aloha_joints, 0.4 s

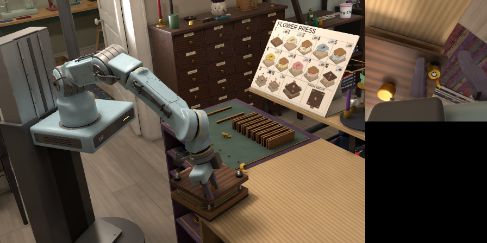R joints 31 66 16 55 -24 55 -39, 735 -277 105, 27 2 -96, 8 -100 0, 42. Torso joints 569. Base. Camera 1143 -1207 788, -42 80 -42, 90 42 -10
[0.535, 1.145, 0.273, 0.962, -0.412, 0.952, -0.685, 0.58, 0.569, 0.000, 0.000, 0.000]

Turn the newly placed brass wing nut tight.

[0.575, 1.173, 0.279, 0.899, -0.416, 0.996, -0.753, 0.58, 0.569, 0.000, 0.000, 0.000]
